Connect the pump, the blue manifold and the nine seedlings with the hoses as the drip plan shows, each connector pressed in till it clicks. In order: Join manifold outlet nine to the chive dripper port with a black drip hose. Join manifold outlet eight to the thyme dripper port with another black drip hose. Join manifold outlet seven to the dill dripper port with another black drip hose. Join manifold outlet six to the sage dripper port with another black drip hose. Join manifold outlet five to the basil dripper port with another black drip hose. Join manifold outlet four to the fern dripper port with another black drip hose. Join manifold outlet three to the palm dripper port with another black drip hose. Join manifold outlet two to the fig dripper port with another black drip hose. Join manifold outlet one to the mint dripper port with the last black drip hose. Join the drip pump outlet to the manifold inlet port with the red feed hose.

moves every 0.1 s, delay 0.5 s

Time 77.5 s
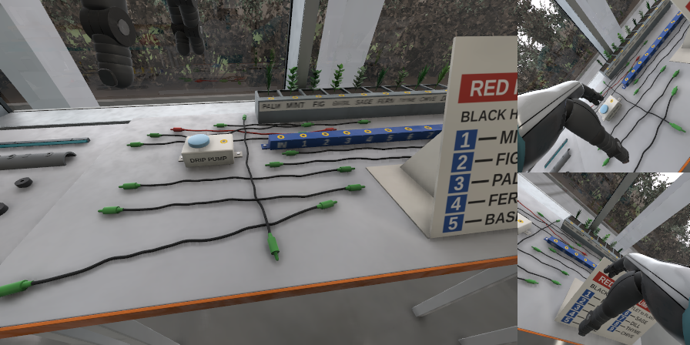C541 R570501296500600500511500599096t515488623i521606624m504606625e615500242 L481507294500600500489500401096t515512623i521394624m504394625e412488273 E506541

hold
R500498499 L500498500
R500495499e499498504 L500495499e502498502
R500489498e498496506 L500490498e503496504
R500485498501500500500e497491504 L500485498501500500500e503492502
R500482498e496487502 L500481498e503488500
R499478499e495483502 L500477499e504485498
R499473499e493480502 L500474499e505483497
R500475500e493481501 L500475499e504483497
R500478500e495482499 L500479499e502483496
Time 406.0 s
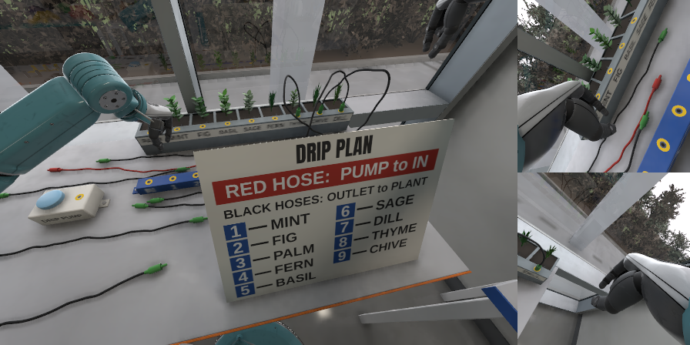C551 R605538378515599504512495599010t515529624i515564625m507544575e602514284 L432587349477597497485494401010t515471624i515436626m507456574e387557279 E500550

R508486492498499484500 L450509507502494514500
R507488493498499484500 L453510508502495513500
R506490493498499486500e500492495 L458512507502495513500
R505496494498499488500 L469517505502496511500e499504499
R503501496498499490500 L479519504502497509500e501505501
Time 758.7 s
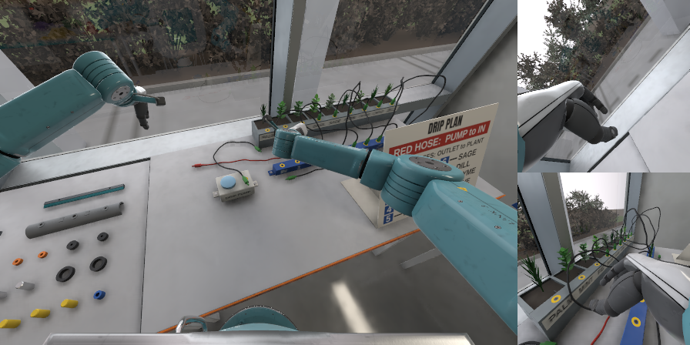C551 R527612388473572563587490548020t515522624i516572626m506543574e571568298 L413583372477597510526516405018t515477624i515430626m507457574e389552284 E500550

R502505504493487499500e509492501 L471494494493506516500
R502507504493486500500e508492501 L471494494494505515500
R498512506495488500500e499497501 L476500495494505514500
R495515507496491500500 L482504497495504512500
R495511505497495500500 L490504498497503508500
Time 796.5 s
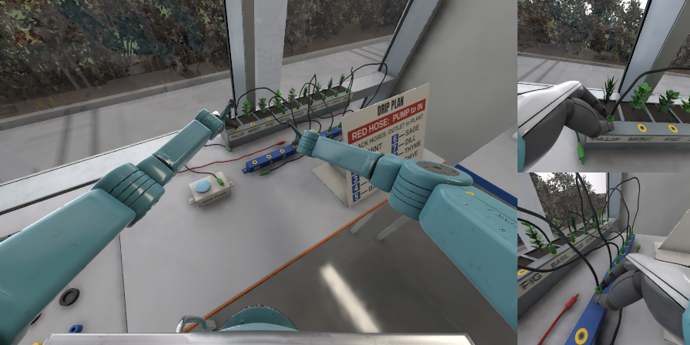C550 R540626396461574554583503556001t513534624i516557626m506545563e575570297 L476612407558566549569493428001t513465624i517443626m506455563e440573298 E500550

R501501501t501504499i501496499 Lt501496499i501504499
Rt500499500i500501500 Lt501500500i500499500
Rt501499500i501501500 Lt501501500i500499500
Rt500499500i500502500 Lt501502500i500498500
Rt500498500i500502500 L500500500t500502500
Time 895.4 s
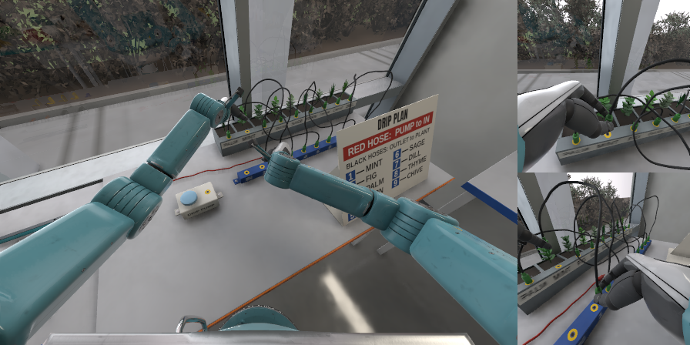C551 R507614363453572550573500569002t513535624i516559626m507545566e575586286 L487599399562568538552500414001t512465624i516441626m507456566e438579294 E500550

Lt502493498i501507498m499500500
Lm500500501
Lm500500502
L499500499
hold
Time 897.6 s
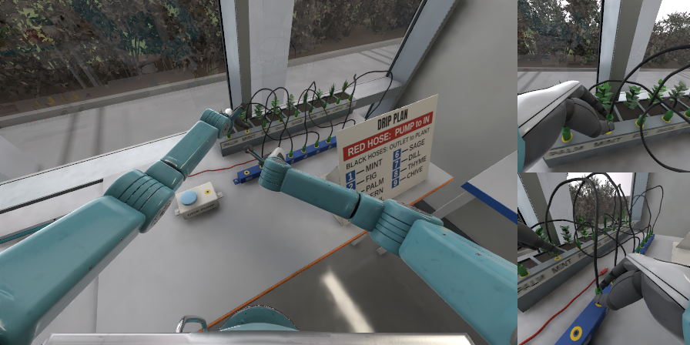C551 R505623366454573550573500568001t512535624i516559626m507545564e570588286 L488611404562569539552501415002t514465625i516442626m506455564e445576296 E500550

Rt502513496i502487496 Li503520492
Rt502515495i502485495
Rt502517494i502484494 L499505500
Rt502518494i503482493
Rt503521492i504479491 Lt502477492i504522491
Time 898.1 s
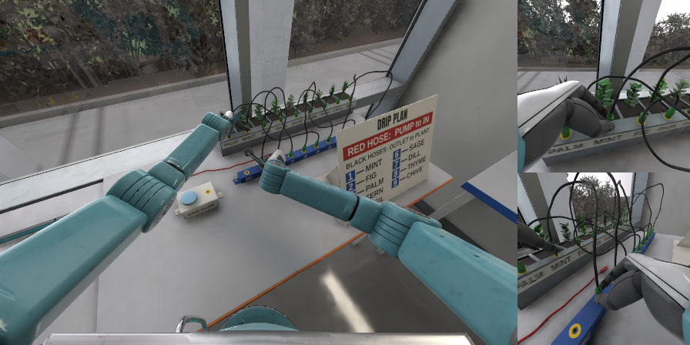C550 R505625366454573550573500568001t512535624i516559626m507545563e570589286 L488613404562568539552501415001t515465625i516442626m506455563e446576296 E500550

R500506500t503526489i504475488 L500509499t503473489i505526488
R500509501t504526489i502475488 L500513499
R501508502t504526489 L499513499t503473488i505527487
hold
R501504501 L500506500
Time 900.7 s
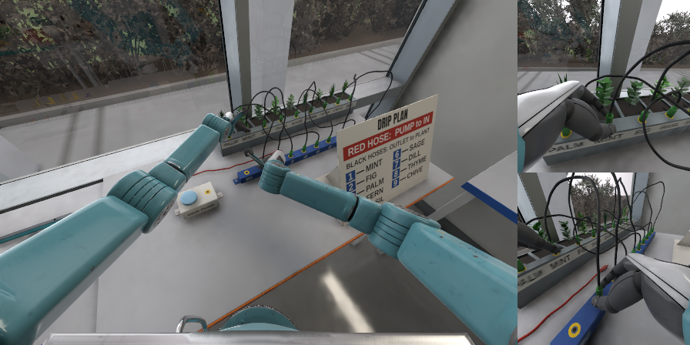C551 R505626366454574549573501568009t515529624i515565626m506543573e570589285 L488614404561569539553501415010t515471624i515435625m506456578e446576296 E500550

Lm499500498
Rt500505500i500495500 Lt500496500i500505500m499500499
hold
Rt500505500i500494500 Lt500496500i501505500m500500501
Rt500505500i500495500 Lt500496500i501505500
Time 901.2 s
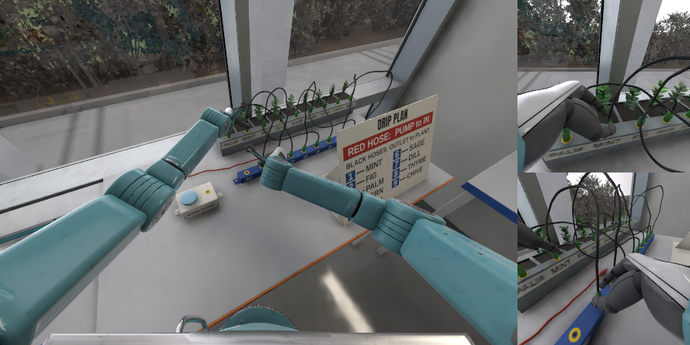C551 R506622366453573549573501568010t515529624i515565625m506544574e571587286 L488610404561569539553501415010t515471624i515436625m507456575e445576296 E500550

Rt501504499i501495499 Lt500496500
Rt502517494i503483493m500500498 Lt500496500
Rt502517494i503483493m500500497 Lt501493498i501508497m500500499
Rt501512496i502488496m500500497 Lt502484494i503517493m500500497
R500501500t502516494i503484493m500500497 L499501500t502483494i503518493
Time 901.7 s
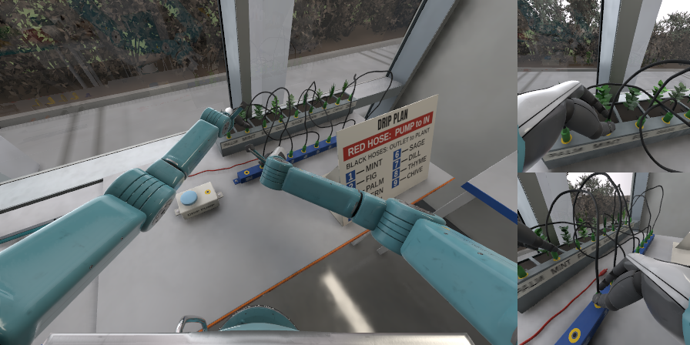C551 R506622366454574549573501568002t515534624i516559626m506544574e571587286 L488610404561569539553501415003t515467624i516441625m506456574e445575296 E500550

R499503500m500500497 L500503499m500500497
R499505500i503485494m500500497 L499506499t501483494i502517493m500500497
R500508500m500500497 L499509499t501484494m500500497
R500509500t501517494i503483493m500500497 L498511500t501486495i502515494m500500497
Rt500518493i502482492m500500497 L499512500t500488496i502512495m500500497
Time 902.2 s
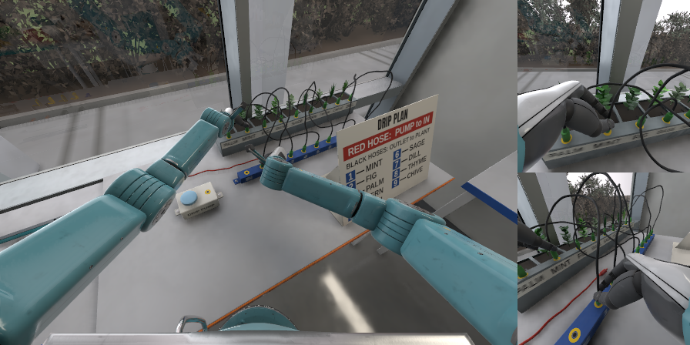C551 R506622366454574549573501568000t515538624i516555625m507544571e571587286 L488610404561569539553501415000t516462624i517445625m506456572e445575296 E500550

R500508500t500517493m500500497 L499511500t500490496i502511496m500500497
Rt499516494i499483493m500500497 Lt499491497i501510497m500500497
Li502509497m500500497
Rt499515494i500484493m500501498 Lt499490497i502511496m500500497
Rt499514495i501485494 Lt499491497i502510496m500499498
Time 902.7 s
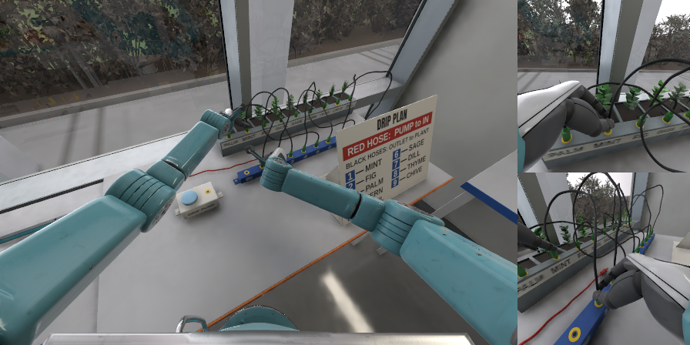C550 R506623367453573550573500568000t518539624i520555625m507544567e571588287 L487610405562568540552502415000t517462624i516446625m506456568e445576297 E500550

Rt499513495i501485494
Ri501486494 Li501509497
Rt499512496
Ri502487495 Lt498489497i501511496
Rt499513496i502486495
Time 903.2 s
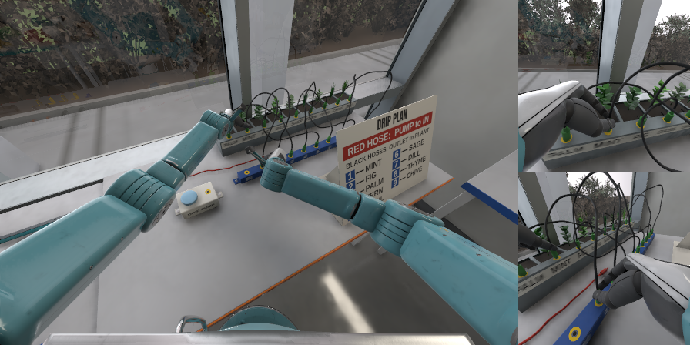C550 R506623367453573550573500568000t518539623i517555625m507545563e571588286 L487611405562568540553502415000t518463624i517446625m506456564e446576296 E500550

R500508500t500514495i503485494 L499511499t498491497i501510496
R501511500 L499515500t498492498i501509497
R501514500t499512496i502486495 L499518500t498494498i501507498
R501516500t498511496i501487495 L499522499
R501518500 L499524499t497495498i501506498e501500501
R501521499t497507498i501491497 L498527498t497496499i501505498m500501501e500500501
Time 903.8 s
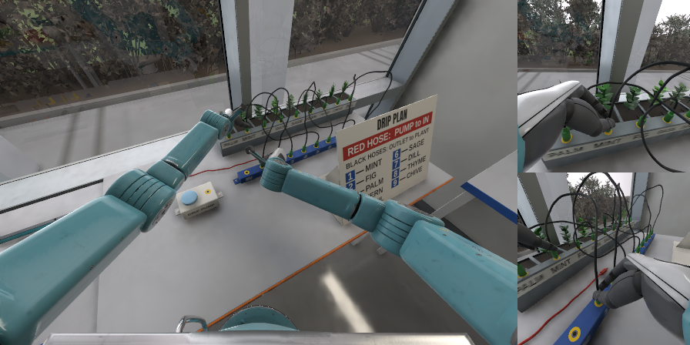C550 R506623367453573550573500568000t517539624i516556625m507545562e571588287 L487610405562568540553502415000t518462624i516445625m506455563e445576296 E500550

R501522499t497504499i501494498m500500502 L497528498m500501502e501501500
Rm500499503 Lt495495499i500507498
Rm500499504 Li500507498m500500502
Rm500499503 Lm500500503
Rm500500503
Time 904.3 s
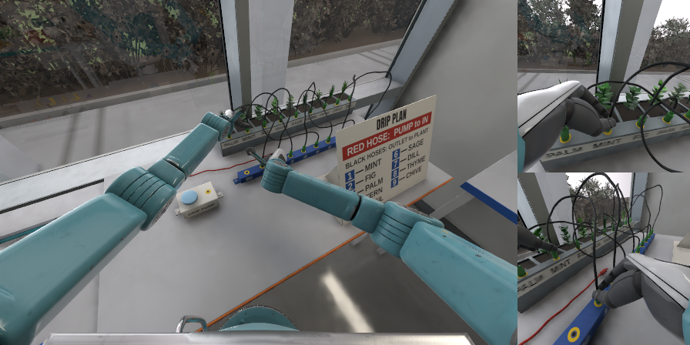C550 R506624367453572551573499568000t519539624i516555625m507545562e571588287 L488611406562567541552503415000t520462624i517445626m506455563e446575298 E500550

hold
R499518500m500500502 L498524497
R498516500 L498520496
R498517500 L498522496m500500499
R499520500 L498526496
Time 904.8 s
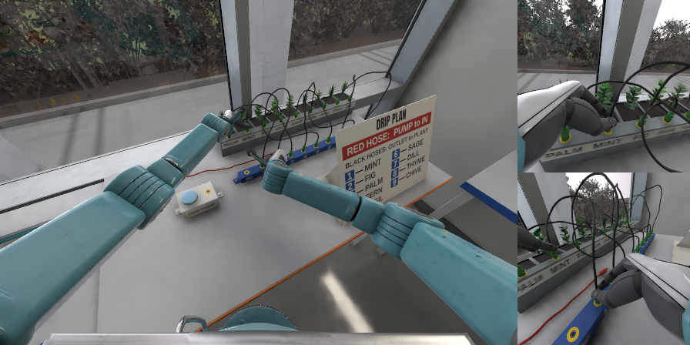C550 R506624367453571552573499568000t521538624i517556625m507544567e571589287 L487612406563566541552504415000t521462624i517445625m506456567e445575298 E500550

R499521499 L499523498
Lm500500499
Lt496496498i500506498
Lt496496499i500505499
hold
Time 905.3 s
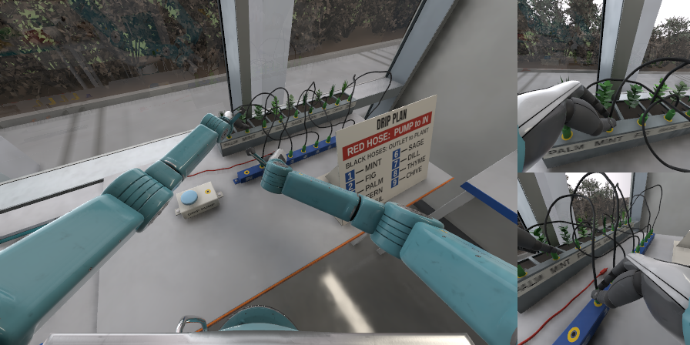C550 R506624367453572551573499568000t521538624i517555625m507544569e571589286 L487612405562567541552503415000t520463624i517445626m506456567e444576297 E500550

L498523498t496494498i500507498
Lt496493498
R499516499 L498519499t496494498
R500505500 L500508500t496499499i500500499m500500502
R500498501t495504499i500495499m500500501e502495504 L501500500t496505500i499493500m500502504
R500498501t496499499i500500499m500500502 L500499500t496508500i499489500m500502505
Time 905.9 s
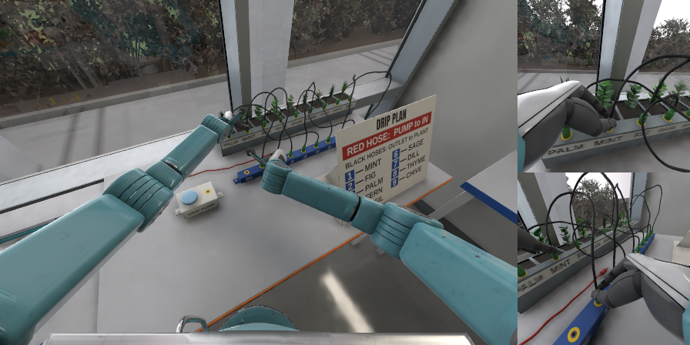C550 R506624367453571552573499568000t521538624i517555625m507544569e571589286 L487612405562567541552503415000t520464624i517445626m506456566e444576297 E500550

R499501500t496493500i499508500 L500499500t497508500i499489500m500501505
R498505498t497490500i499511500m500500502 Lt498506500i499493500m500500504
R498507496t498490501i499511501m500500502 Lt499502500i499498500m500499504
Rt499494500i499506500m500500502 L500501500m500498504
Rt500498500m500500502 Lt500499500
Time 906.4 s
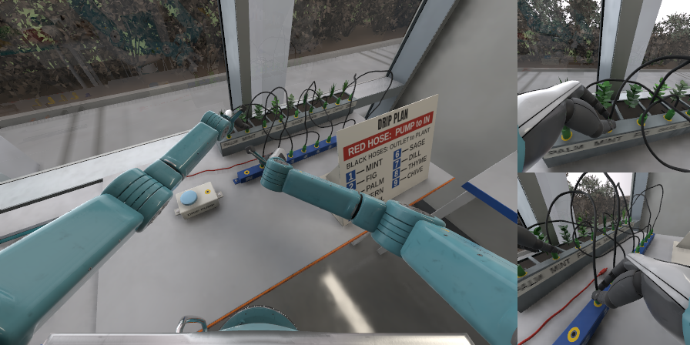C551 R506622366453573550573501568000t518537624i516555625m507544569e571588286 L488611403561569539553501415001t517466624i516443625m506457569e444576296 E500550

R500501500
Rm499500501
hold
hold
Lm500500499
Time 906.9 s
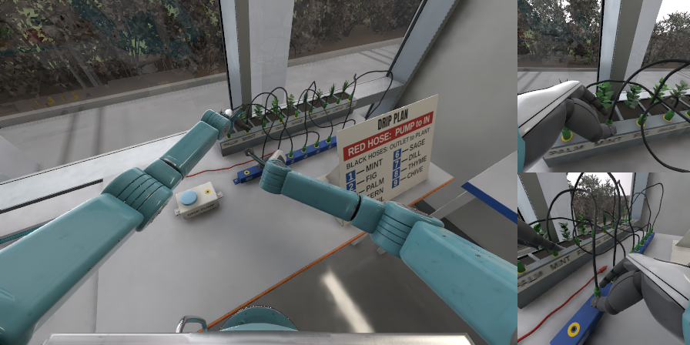C551 R505624365454574549573501568014t515527624i515567625m507544573e571588286 L488611404561569539553501415012t515473624i515434625m506457575e444575296 E500550

R500502500 L500502500
hold
Lm499500499
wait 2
R500496503
R500492505t500503500i500499500 Lm500501499
R500493504t500505500i500497500
Rt500505500
Rt500505500i500496500
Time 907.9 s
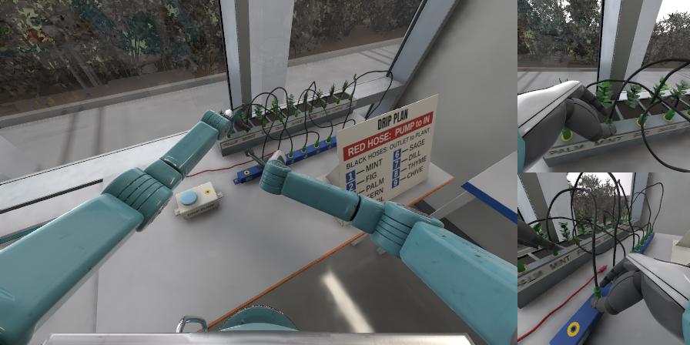C551 R505625365454574549573501568014t515527624i515567625m506544574e571588285 L488611404561569539553501415012t515472624i515435625m506456575e444575296 E500550

Rt500504500i500496500
Rt500504500
Rt500504500i500496500 Lm501500501
Ri501496500
Ri501496500
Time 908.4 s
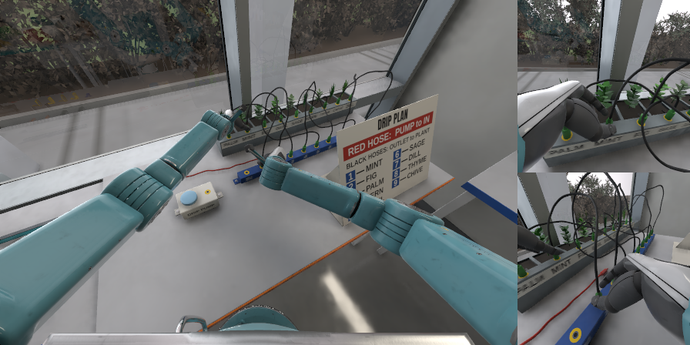C551 R505622366454574549573501568009t515530624i515565625m506544574e571587286 L488611404561569539553501415011t515472624i515435625m506457574e444575296 E500550

Rt500501500i500499500
Rt500507498i500495498m500500499
Rm500500498
Rt500507498i501495499 Lm499500500
Rt500507498i501495499m500500497
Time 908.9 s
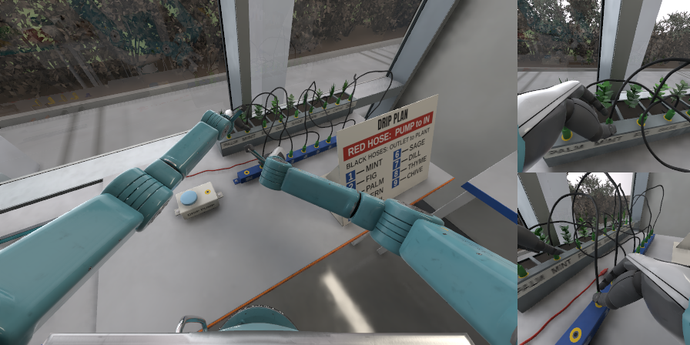C551 R505622366454574549573501568001t516536625i516560625m506544574e571587286 L488611404561569539553501415011t515472624i515435625m507457574e444575296 E500550

Rt500508497i501494498
R500502500t500510497i501493498m501500497
R500504499t500511496i501492497 Lm500499500
R501506499t500512496i501491497m500500497
R501508499t501512496i502490496
R501508500t500513496i502489496m500500498
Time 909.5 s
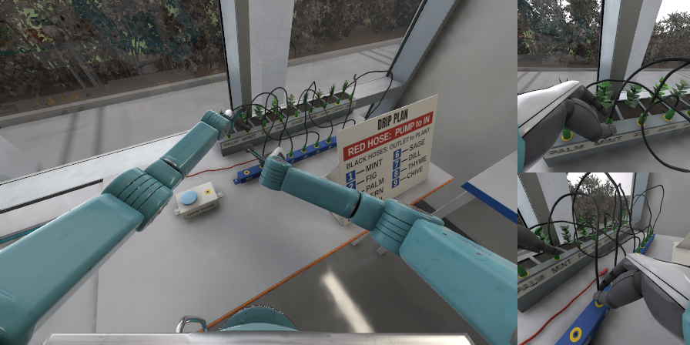C551 R505622366453574549573501568000t516538624i516556625m506544571e571587286 L488612404561569539553501415011t515472624i515435625m506457575e444575296 E500550

Rt500514495i502488495
R501507500t500515495i502487495m500500499
Rt499516494i502486495m500500499
Rt499517493i502485494m500500498
R501509500t499518493i502484493 Lm500501500
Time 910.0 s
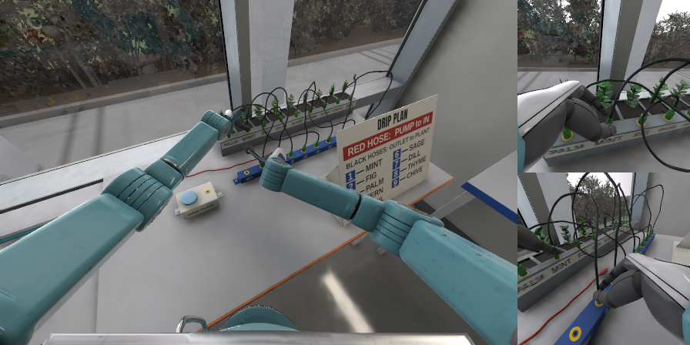C550 R505623366453573550573500568000t517539624i517556625m506544567e571588286 L487612404561569539553501415012t515472624i515435625m506456574e444575296 E500550

R501511499i503483493
R502514499t499519492m500501498
R502517499
R502519498 Lm500500499
R502520498
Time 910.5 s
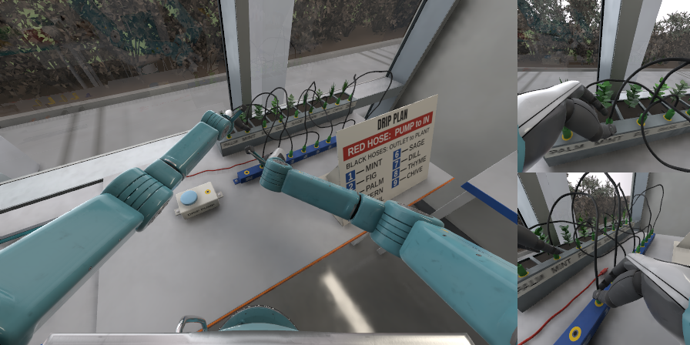C550 R505623366453573550573500568000t518540624i516556625m507544566e571588286 L488612404561569539553501415012t515472624i515435625m506456574e444575296 E500550

R502521498t497519492i502482492m500500499
hold
R501520498t497515495i502486495
Rt496510497i502492498m500499502
Rt495505498i500496499m500499503
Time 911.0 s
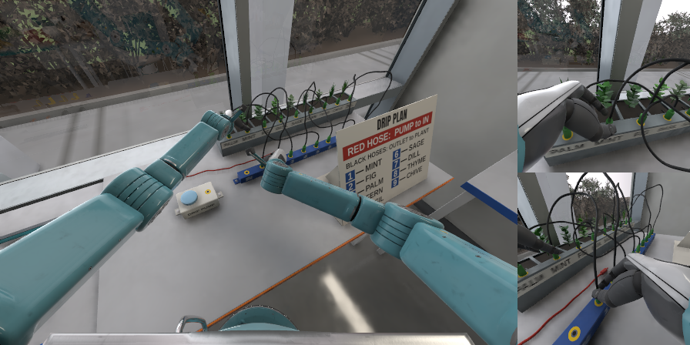C550 R506624367453572551573500568000t520540624i517556625m507545563e571589286 L487611404561569539553501415011t515472624i515435625m506457574e444575297 E500550

Ri500496499m500499505 Lm500500501
R500517499
R500515499
R500517498t495505499m500500502e498500500
R500519498m500500502 Lm500499500
R500520498
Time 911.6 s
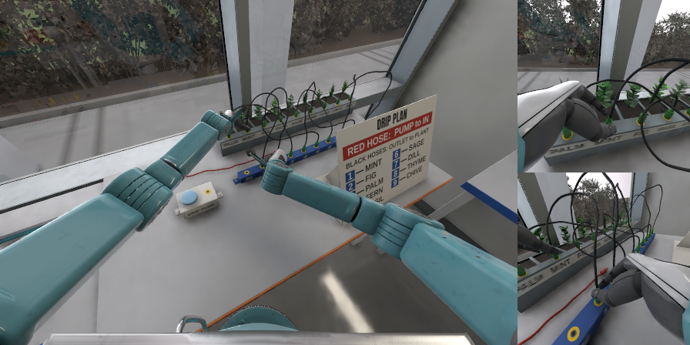C550 R506624367453571551573499568000t521540624i517557625m507544564e571589286 L488611404561569539553501415011t515472624i515435625m506457574e444575297 E500550

hold
hold
R500509499
R500500500m500500501
R500499501t494501499i499499499m500500502
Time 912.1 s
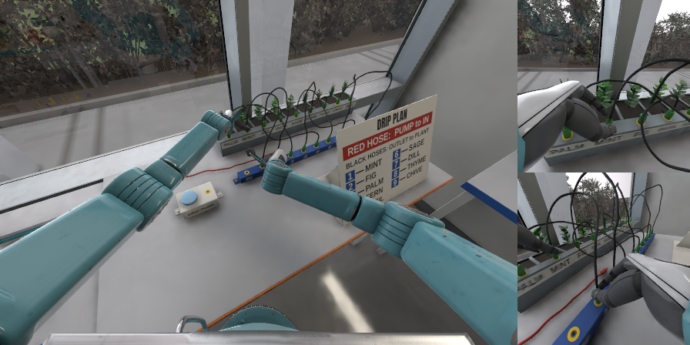C550 R506624367453572551573499568000t521540624i517557625m507544569e571588286 L487611404561569539553501415011t515472624i515435625m506457575e444575297 E500550

R500500501t496493500i499505500 Lm500501500
Rt496489500i498509500m500499503
Rt497488500i499509501m500500502
Rt497490500m500500502
Rt499496500
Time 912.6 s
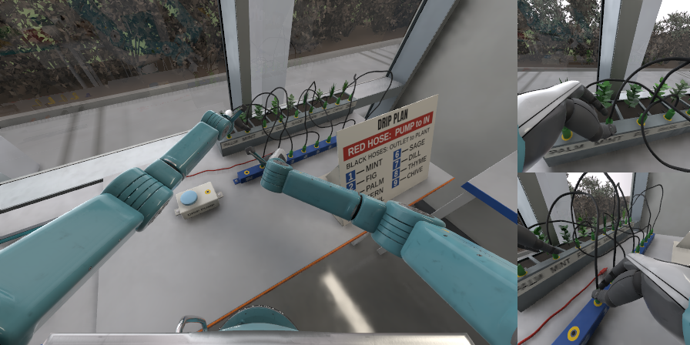C551 R506623366453573550573500568000t519539624i517557625m507544570e571588286 L488612404561569539553501415012t515472624i515434625m506456574e444575296 E500550

Rt500499500
Rt501501500
R499503498
R498506497t500501500
R498505497
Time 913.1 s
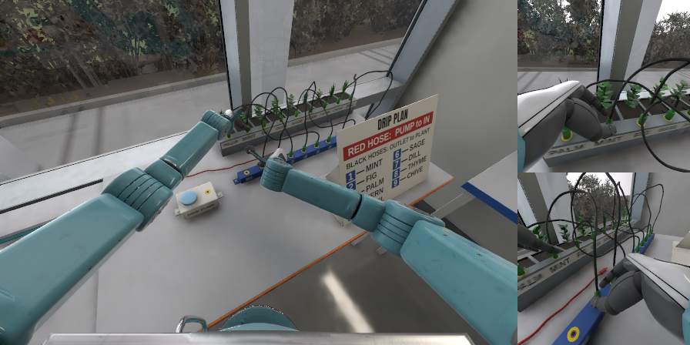C551 R506623366454574549573501568014t515526624i515566626m507544573e571588286 L488612404561569539553501415011t515472624i515435625m506457574e444575296 E500550

hold
Lm499499499
R500501500
hold
R500498501
R501493504 Lm500500501
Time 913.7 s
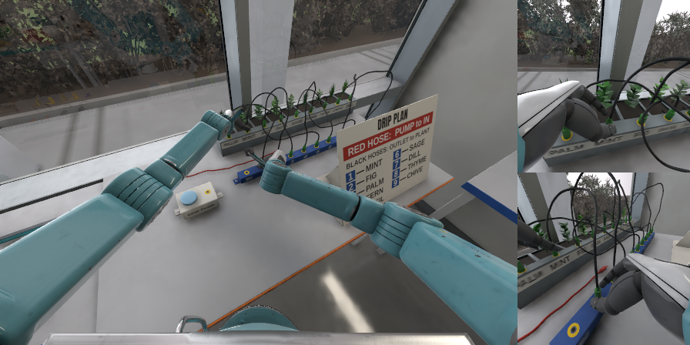C551 R505625365454574549573501568014t515526624i515567626m507544574e571589285 L488612404561569539553501415011t515472624i515435625m506457574e444575296 E500550

R501492504t500504500i500494500
hold
R500499501t500504500i500494500
Rt500504500i501494500
Ri501495500 Lm501501500
Rt500504500
Rt500504500
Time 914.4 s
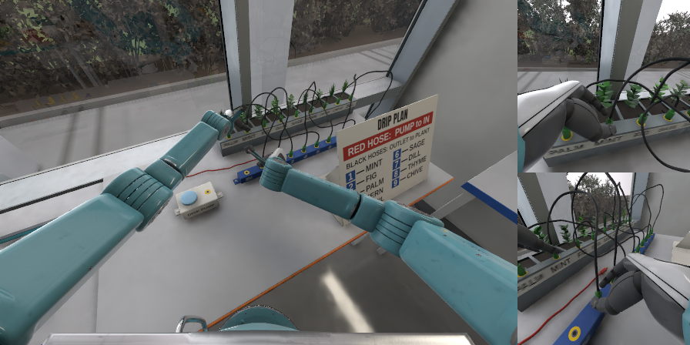C551 R506623366453574549573501568012t515527624i515566626m507544574e571588286 L488612404561569539553501415011t515472624i515435625m506456574e444575296 E500550

Rt500504500
Rt500504499i501494498
Rt500505498i501492497m500500498
R500501500t500506498i501491497m500500497
R500502499t500507498i501491498m500500497 Lm499499501
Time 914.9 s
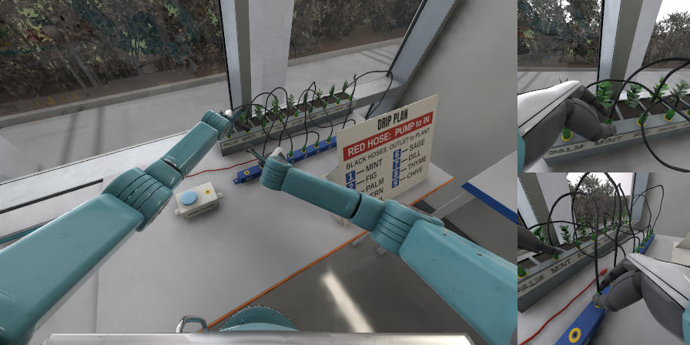C551 R506622366454574549573501568002t515533624i516557626m507544574e571588286 L488612404561569539553501415011t515472624i515435625m506457574e444575296 E500550

R500504499t500508497i501491497m500500497
R500507499t501509497i502490496m500500497
R500509499t501510497i502489496m500500497
Rt500511497m500500497
Rt500513496i502487495m500500497 Lm500500499
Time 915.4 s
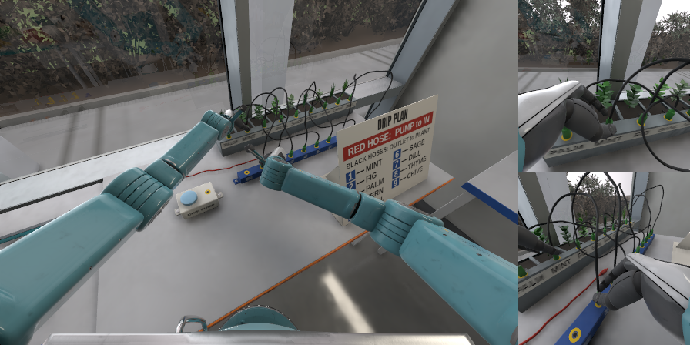C551 R506622366454574549573501568000t516536624i516554625m507544572e571588286 L488612404561569539553501415011t515472624i515435625m507457574e444575296 E500550

Rt500514496m500500497
Ri502487494m500500497
Rt500512497i502489496
R501510499t499510497i501491497m500501498e501500501
R501513499t499509497i501492497e501500500
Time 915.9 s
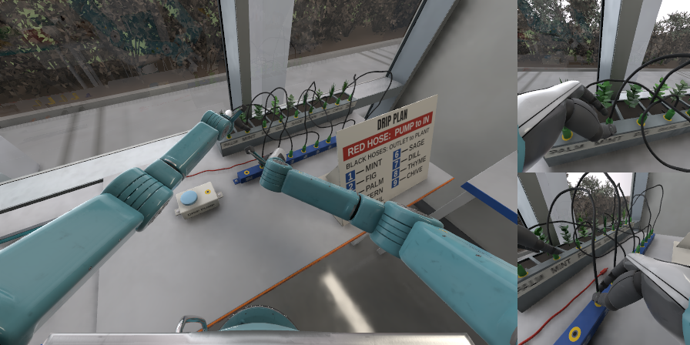C550 R505623366453573550573500568000t517535624i517553625m507544568e571588286 L487612404561569539553501415011t515472624i515434625m506456575e444575297 E500550

R502515499t499507498i501493498
R502517498t499505499i501495499m500500501
R501517498t498505499i500496499m500500502
R501517498t498504499i500497499m500499503
Rt497504499m500499504
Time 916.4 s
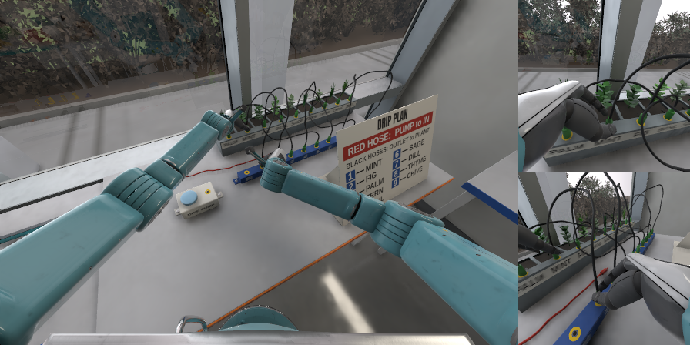C550 R505623366453573550573500568000t517535624i517553625m507544563e571588286 L488611404561569539553501415011t515472624i515434625m506456574e444575297 E500550

Ri500498499m500499504
Rt497503499m500500503
Rm500500503
Ri500499500
R501512498t496502499i499500500m500500502 Lm501501500
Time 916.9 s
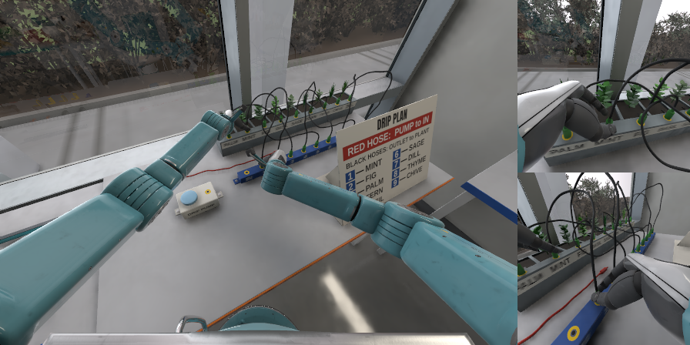C550 R506625367453572551573500568000t518534625i517552625m507544565e571588286 L487611404561569539553501415011t515472624i515434625m506456574e444575297 E500550

R499504500t497499500i499505501m500500502
R499500501t497495500i498510500m499500503
R499499500t497494500i498512500m499500503
R502491498t498498500i499506500 L497493497t501497500i501502500m499500500
R505477495500499499500t499498500i499504500m500500501 L491481490499500501500t501493499i501506499m499499498
R508464492500498497500e516487506 L485468484498500502500t500499500i500501500m499499500
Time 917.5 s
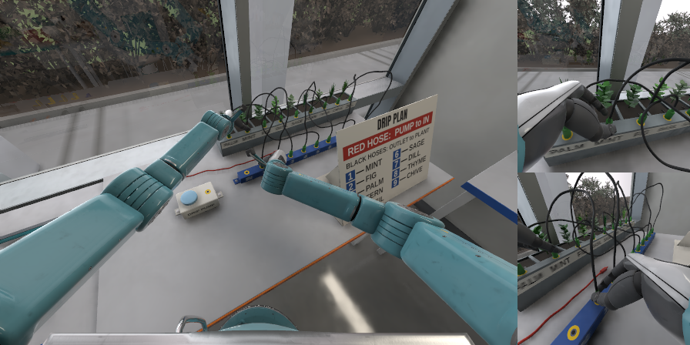C550 R506624366453572551573500568000t518534624i517553625m507544571e571588286 L488611404561569539553501415011t515472624i515434625m506457574e444575297 E500550

R509457489500496496500e518483508 L483458481498500503500t500502500
R511456487500495495500e519482508 L485451484497500504500
R511459486499493493500 L488448490495501506500
R510464485499491490500 L491446499493501507500i500499500
R509471485499490488500 L494447507492501509500
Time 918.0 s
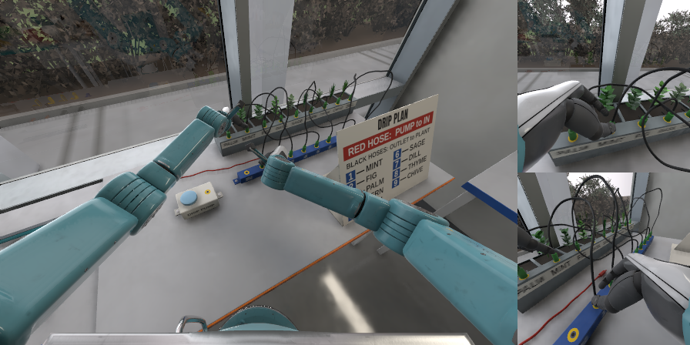C551 R507618364454574549573500569009t515530624i515564626m506544574e572587286 L485606401560570538553501415006t515468624i516438625m506457573e440577295 E500550

R508477486499489487500 L496452510492501510500
R507482488499488486500 L493460510492501511500
R505485489499487486500e512481506 L487471506492500512500
R505487490499487486500 L481481501492500512500
R504488491499487486500 L476490497492500512500
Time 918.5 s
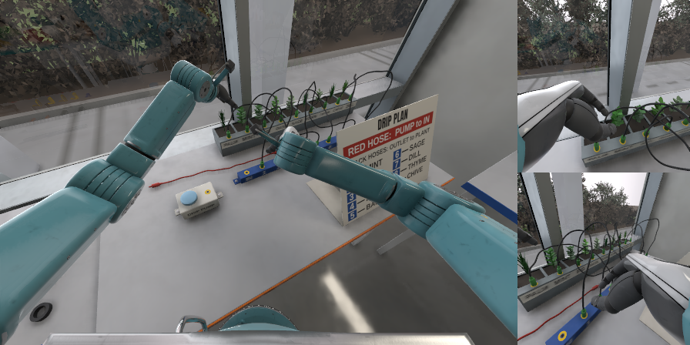C551 R512597357458580543563491577010t515529624i515564625m506544574e582578290 L478580396553578532553499415010t515471624i515436625m506456574e431571298 E500550

R503489493499487486500 L471498493492500513500
R502490494499487486500 L466506489492500513500
R502491495498487487500 L462514487492499513500e480503498
R502492495498487487500 L460519484492499513500
R501493496499488487500 L460523482492499512500
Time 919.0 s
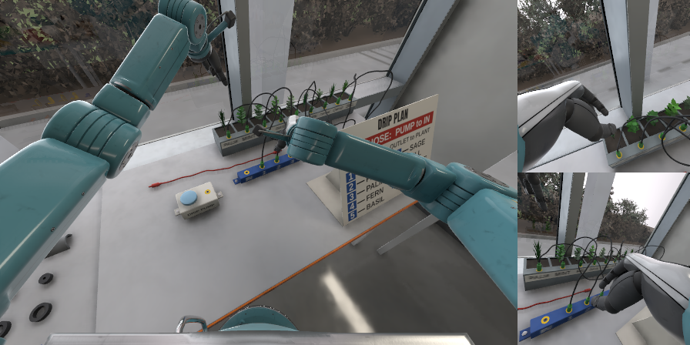C551 R516588350471589534540479589010t515529624i515564625m506544574e588569292 L471564398536591519552498414010t515471624i516435625m506456574e438548305 E500550

R501494497499489488500 L459526481493499511500
R500494498499489489500 L459528480493499511500
R501495498499489489500 L460529479493499512500
R501495497499488488500 L462530479493499512500
R501495497499488488500e502485502 L463531479492499512500
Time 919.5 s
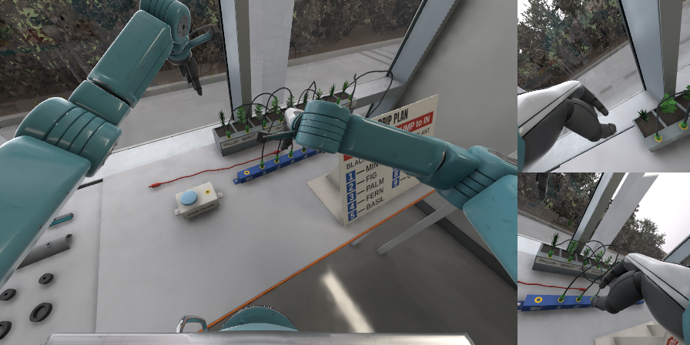C551 R518583347487595527512474596010t515529624i515564625m506544574e591561294 L451570391513599506553498415010t515471624i516435625m506456574e431547305 E500550

R500495497500488488500e502485502 L464532478492498512500
R500495496500488488500 L466533477492498513500
R500495494499487487500 L469534476492498514500
R501494494499487487500 L474534476492498514500
R501495494499487487500 L479534476492498514500
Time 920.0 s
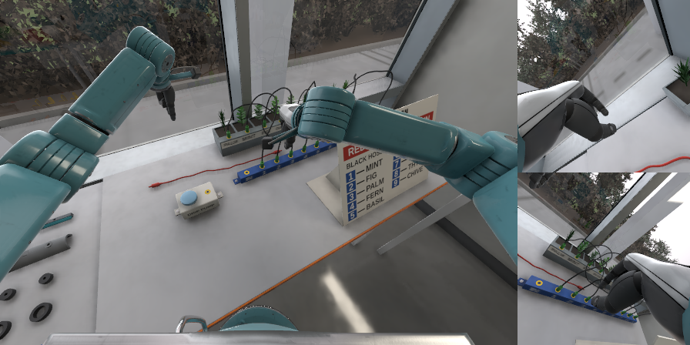C551 R519581345503597525486476596010t515529624i515564625m506544574e592555296 L429585380492599494555499417010t515471624i516435625m506456574e417557300 E500550

R501495493499487487500 L485533477492497514500e496512493
R501495492499486487500 L491533477492496514500e501512495
R501495492499486487500 L497534477492496515500e508514497
R501495492499487487500 L502534477492496515500
R500496492499488488500 L503534481493497513500
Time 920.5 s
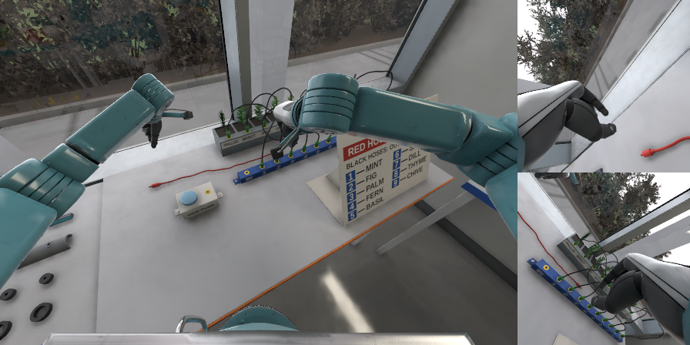C551 R520578343520594526459483590010t515529624i515564625m506544574e592548297 L411603367468592479558502418010t515471624i516435625m506456574e408566293 E500550

R500498494500490490500 L502532487494498510500
R500499497500494494500 L501524492496499507500
L501511497
L501503500
R500500500500500500500
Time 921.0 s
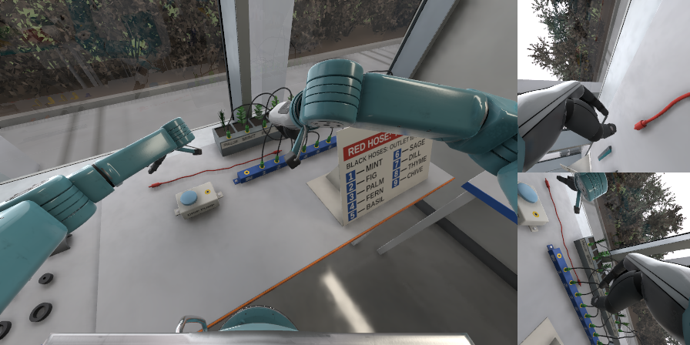C551 R521575339535588532436497577010t515529624i515564625m506544574e592542297 L407620354447577464562507422010t515471624i516435625m506456574e409573290 E500550

hold
hold
hold
R500499500 L500499500
hold
L500499500
